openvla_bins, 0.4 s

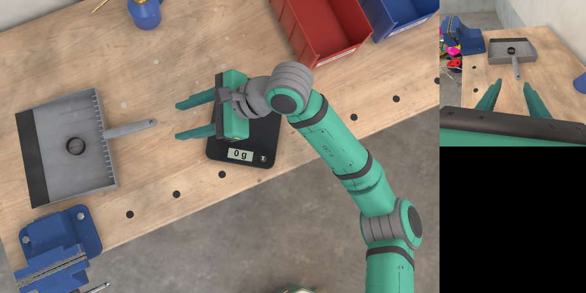R -79 -55 922, -73 16 67, -1 -97 22, 56. Camera 1041, 1 -18 -98

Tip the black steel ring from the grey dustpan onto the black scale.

65 124 150 136 131 88 112
